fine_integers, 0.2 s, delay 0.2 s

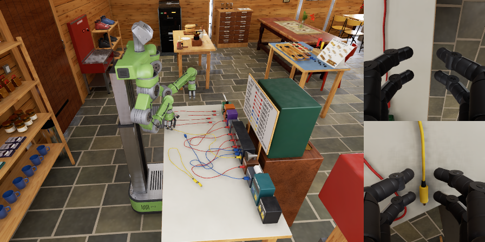R 196 59 827, 5 -2 -100, -50 -86 0, 25, tips 18 -21 147, 18 21 146, -18 21 147, -18 -21 147. L 399 412 903, 0 0 -100, 0 100 0, 30, tips 18 23 147, 18 -23 147, -18 -23 147, -18 23 147. Base. Camera 239 -1412 1918, 3 82 -57, 100 -5 -3
19552,5919,82698,30220,-8159,821,2518,1839,-2063,14663,1842,2055,14638,-1842,2056,14654,-1842,-2085,14663,39907,41239,90255,20,-31377,4,3006,1842,2320,14681,1842,-2286,14680,-1842,-2288,14680,-1842,2289,14680,0,0,0

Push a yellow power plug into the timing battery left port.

19448,5817,80994,30148,-8134,724,1152,1839,-1207,14665,1842,1314,14640,-1842,1259,14662,-1842,-1285,14671,39911,41248,90247,19,-31375,10,3011,1842,2279,14736,1842,-2262,14689,-1842,-2263,14689,-1842,2262,14689,12,6,3
